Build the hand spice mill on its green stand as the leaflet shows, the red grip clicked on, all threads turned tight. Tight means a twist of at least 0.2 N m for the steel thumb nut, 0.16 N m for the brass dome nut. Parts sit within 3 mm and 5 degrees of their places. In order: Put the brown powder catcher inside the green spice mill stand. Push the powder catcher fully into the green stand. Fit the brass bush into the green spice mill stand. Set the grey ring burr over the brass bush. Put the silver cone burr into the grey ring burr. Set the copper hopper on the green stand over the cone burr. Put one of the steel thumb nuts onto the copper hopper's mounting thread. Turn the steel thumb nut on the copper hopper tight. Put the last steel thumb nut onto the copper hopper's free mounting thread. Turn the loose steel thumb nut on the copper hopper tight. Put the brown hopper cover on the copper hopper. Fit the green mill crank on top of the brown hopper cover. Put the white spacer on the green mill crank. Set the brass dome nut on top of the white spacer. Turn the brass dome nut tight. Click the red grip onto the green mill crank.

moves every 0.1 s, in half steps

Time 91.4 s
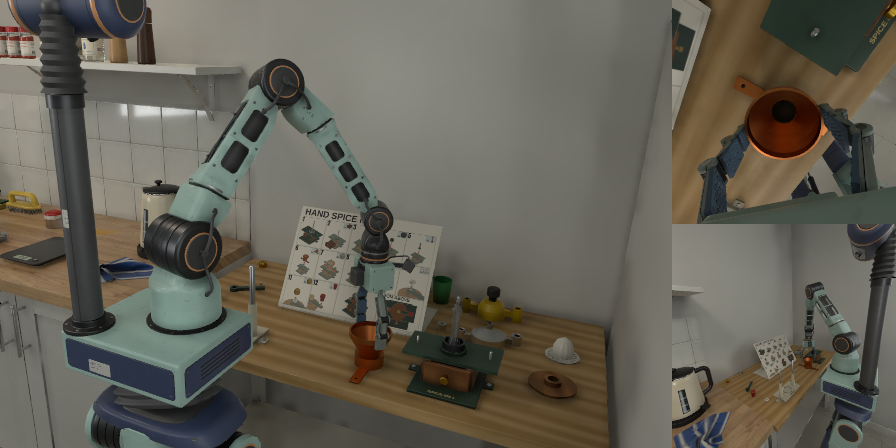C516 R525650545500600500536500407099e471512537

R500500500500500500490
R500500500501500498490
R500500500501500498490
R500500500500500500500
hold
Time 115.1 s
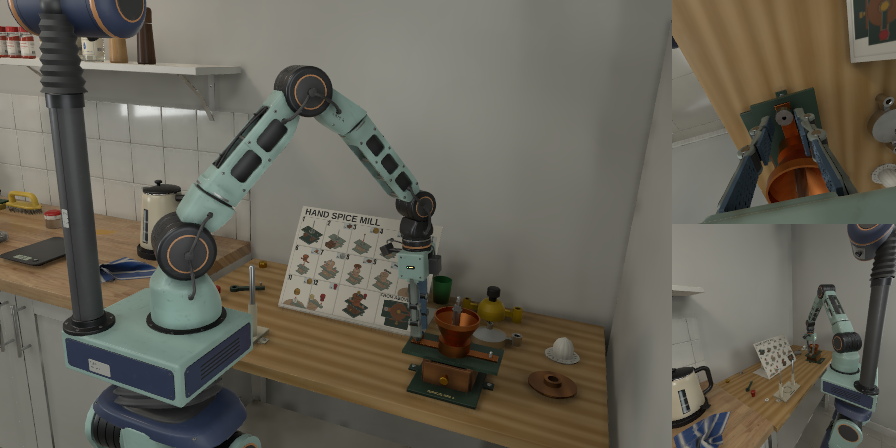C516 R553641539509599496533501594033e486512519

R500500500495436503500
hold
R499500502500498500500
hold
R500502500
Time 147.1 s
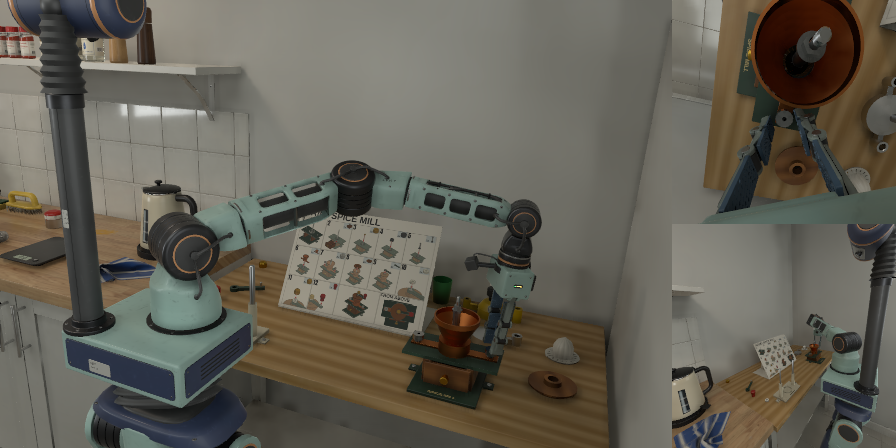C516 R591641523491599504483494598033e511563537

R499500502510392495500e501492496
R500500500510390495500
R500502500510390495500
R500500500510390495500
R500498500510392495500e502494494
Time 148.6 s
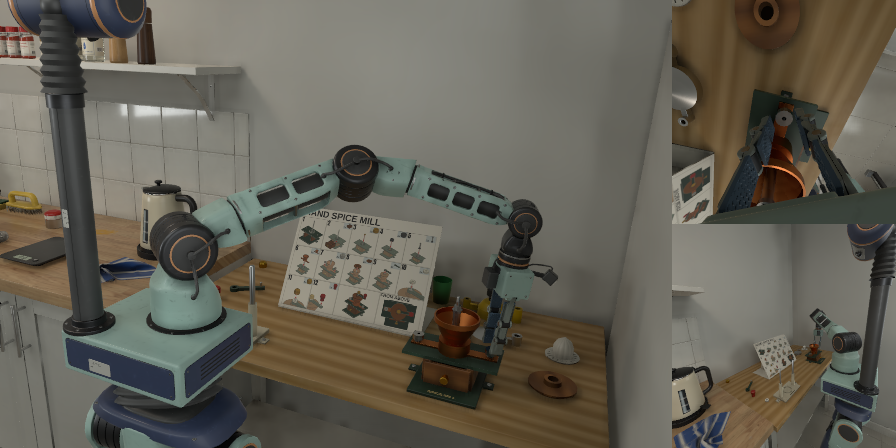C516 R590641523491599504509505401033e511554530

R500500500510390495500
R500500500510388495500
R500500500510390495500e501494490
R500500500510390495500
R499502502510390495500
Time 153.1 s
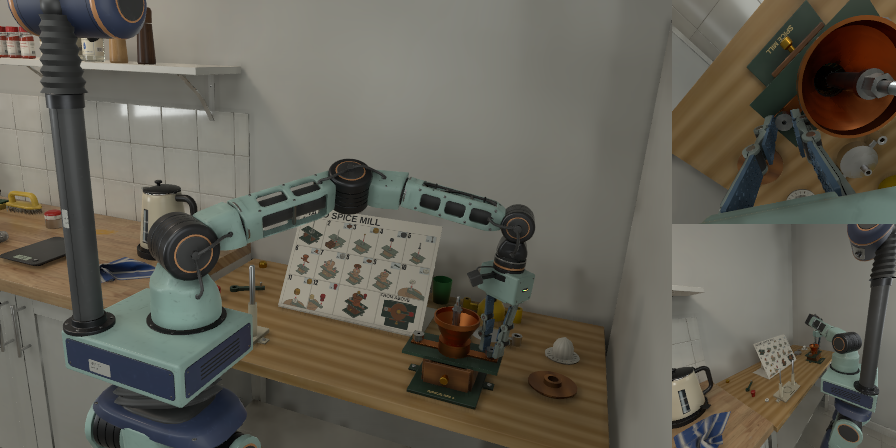C516 R590644523493600503449494586023e509562539

R502500501492612504500
R502500501492604504500e498512506
R502500501496564501500
R502500501498522499500
hold
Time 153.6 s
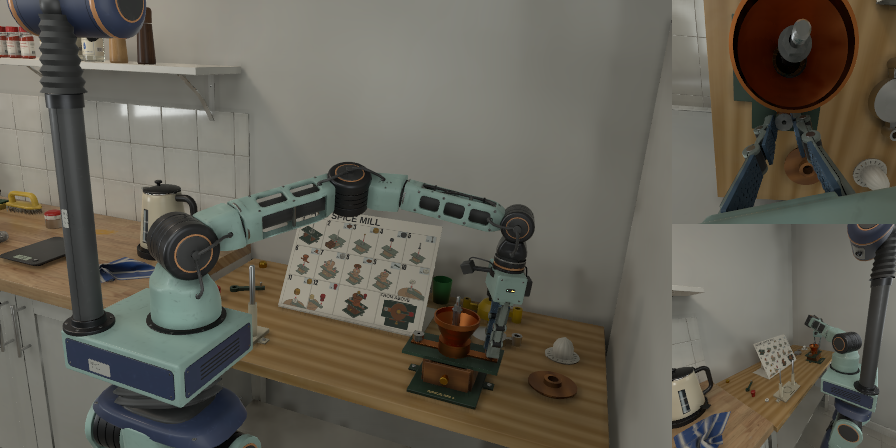C516 R590644523494600503507497600023e509564540

hold
R502500501500500500510
hold
hold
hold
hold
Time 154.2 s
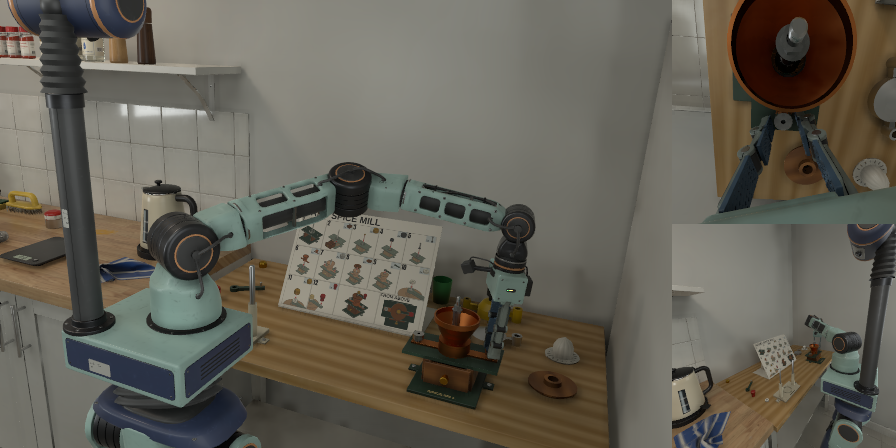C516 R590644523494600503507497600033e509564540

R500490500501498503500
R500480500504492506500
R501484498505454504500
R501496498507412498500
R500498500510392495500e501494496
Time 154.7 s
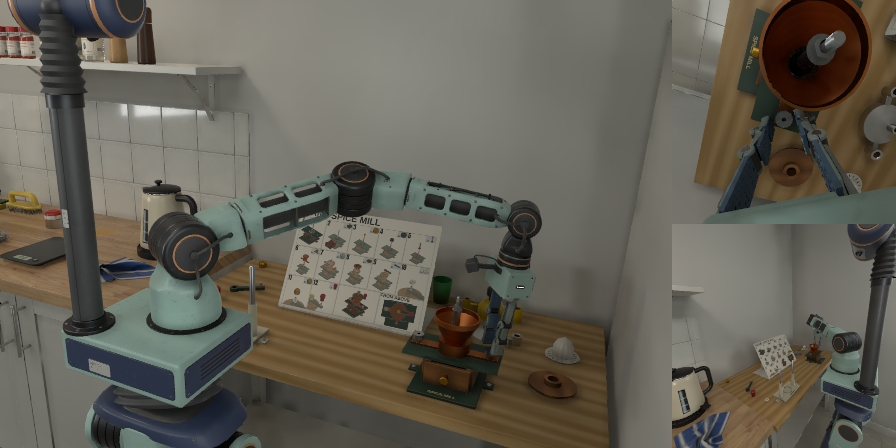C516 R590641523490599504483495598033e511563536

R500498500512388495500
R500500500510388495500
R500500500511388493500
R500500500510390495500e499492496
R497500497510388495500
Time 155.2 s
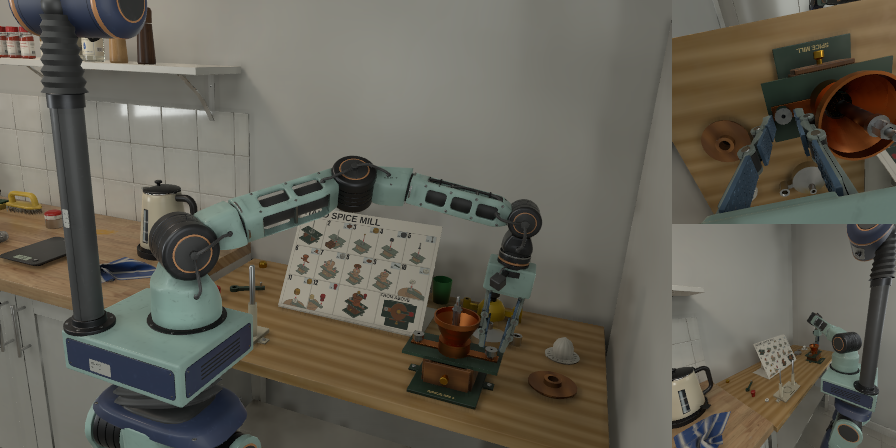C516 R591641525491599505403490524032e511560535

R495502488510388495500
R497500489512390495500e501492492
R499500502510388495500
R501502504510390495500
R500500500511388493500
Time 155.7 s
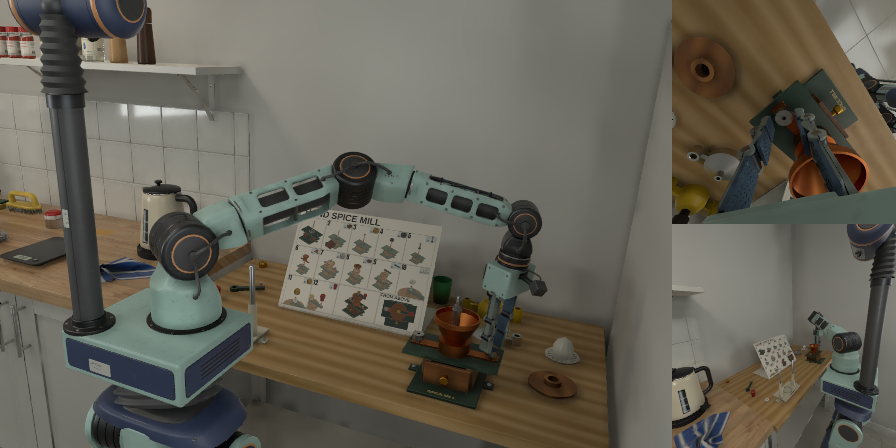C516 R590641523490599504431496427033e511557533

R501500498510388495500
R500498500510388495500e501492492
R500500500510388495500
R498502499510390495500
R500500500510390495500
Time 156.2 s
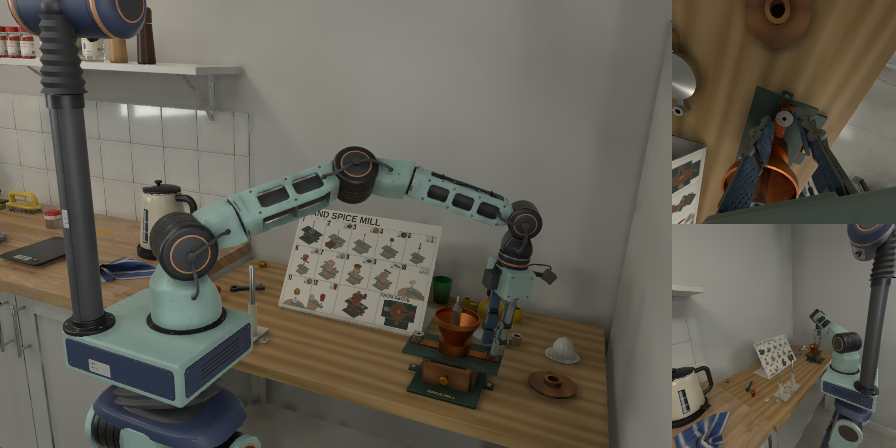C516 R590641523490599504531507405033e511554530

R502498501510392495500e501492490
R500500500510388495500
R498500499510388495500
R498500499510392495500
R497500497510390495500e499490489
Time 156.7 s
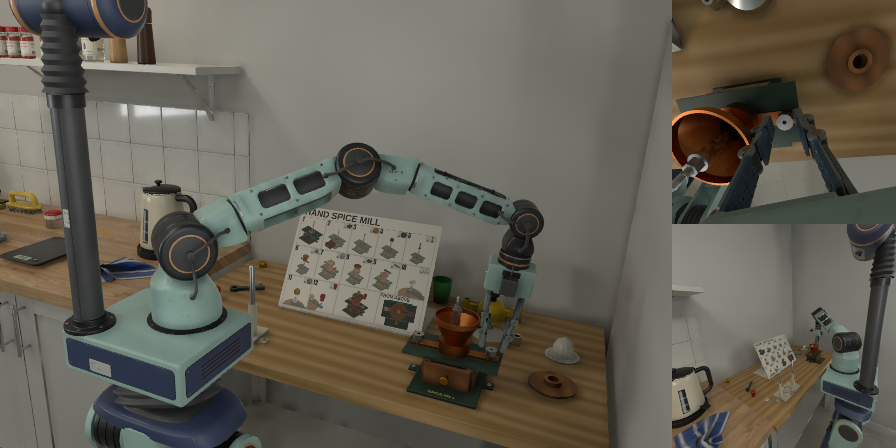C516 R591641525491599505597510479032e512551527

R494500487510388495500
R494502479510388495500
R501500498511396493500
R501500504506434496500
hold
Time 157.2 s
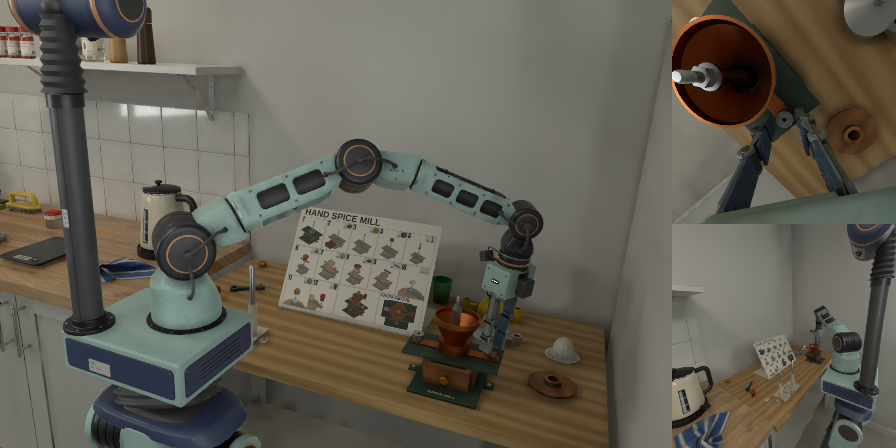C516 R590641523491599504576505565033e512548523

hold
hold
R500512500499500497500
R500520500498500493467
R500516500
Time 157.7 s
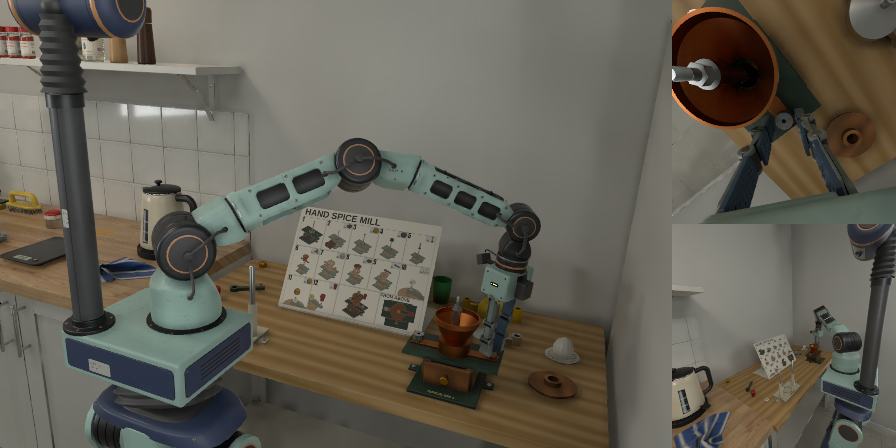C516 R590643523492600503575504566033e511548524

hold
hold
hold
hold
R501500498498508499500
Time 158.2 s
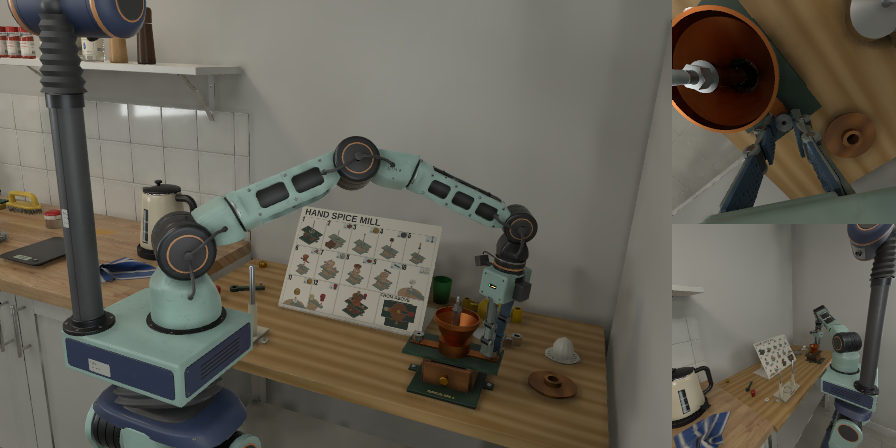C516 R590644523494600503575503566023e511547524

R501500498496546501500e498506514
R501500498495588503500
R501500498492610506500
R501500498491612508500e500522521
R501500498492612506500
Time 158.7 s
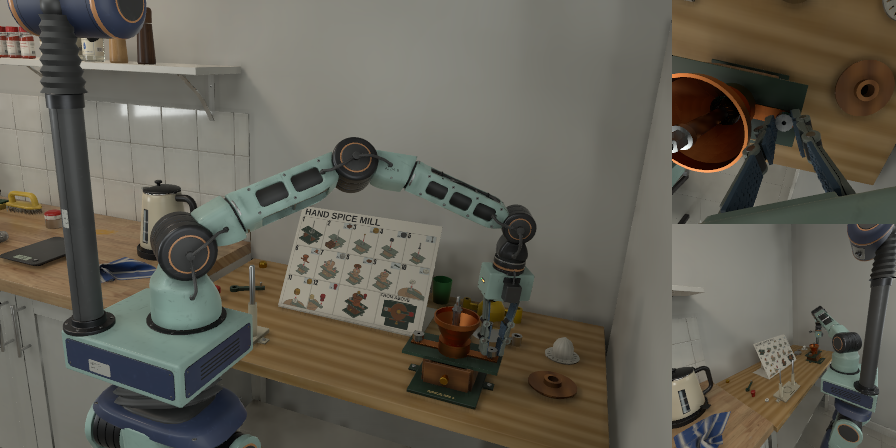C516 R590644523494600504600506506023e510549528

R501500498492612506500
R501500498492612506500
R501500498492612506500e501520517
R498500499494610506500
R498500499492612504500
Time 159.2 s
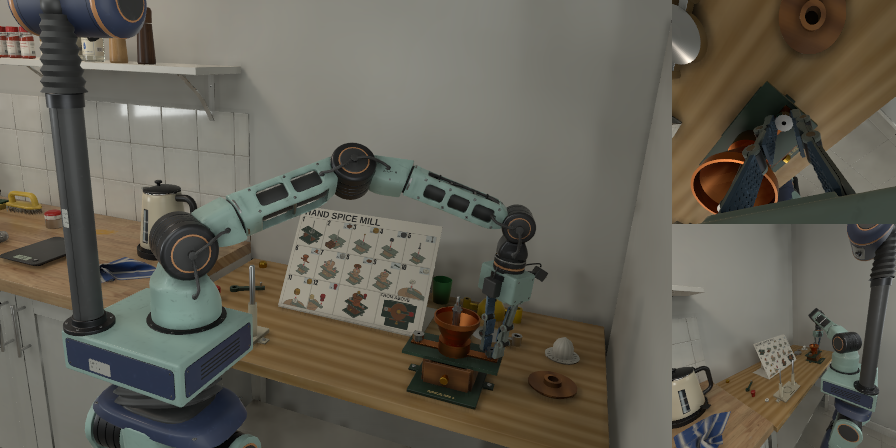C516 R591644523494600503544506410023e510553532

R498500499492612504500
R498500499494610504500e499518515
R498500499494612506500
R500500500492610506500
R500500500492610504500
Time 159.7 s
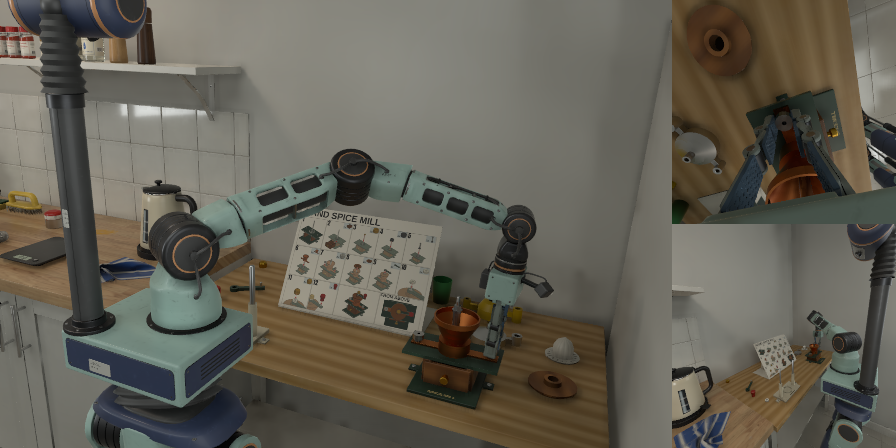C516 R590644523494600503444499417023e510557535

R499500502492610504500
R499500502492612506500e501520511
R499500502492612506500
R499500502492610506500
R499500502494610504500e502516507
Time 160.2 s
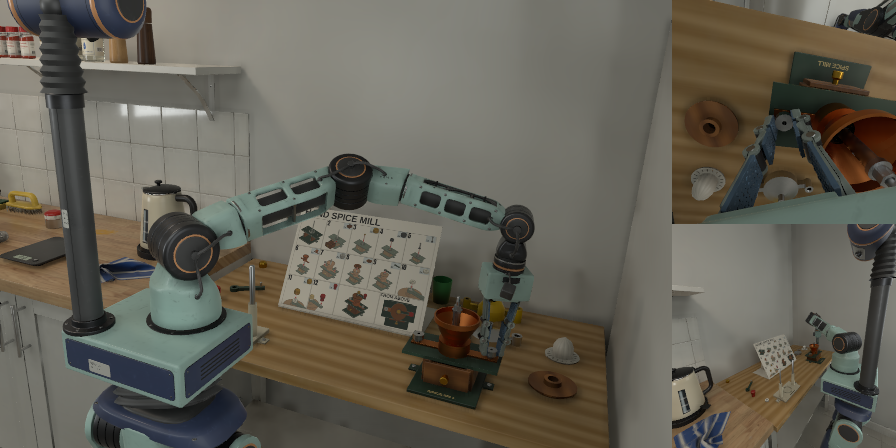C516 R590644523494600503401494509023e509560538

R501500503494610504500
R501500503492612506500
R501500503492610506500
R502500501494612504500e501516504
R502500501495612503500
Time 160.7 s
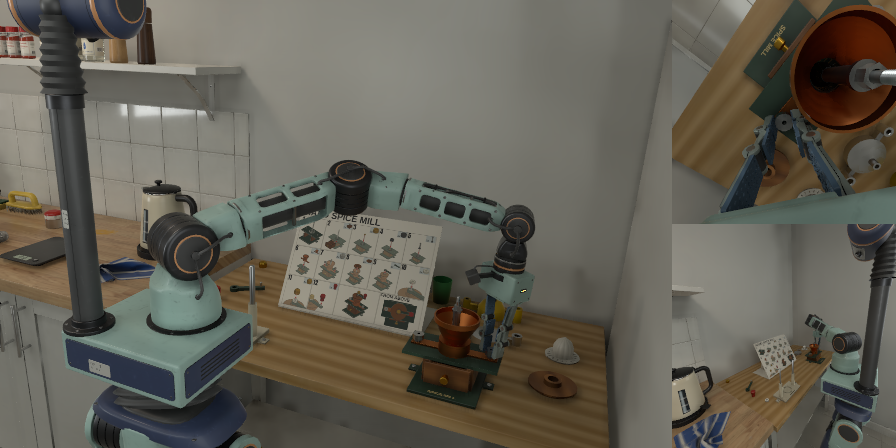C516 R590644523493600503449494586023e509564540

R502500501493606502500
R502500501495564503500
hold
hold
hold
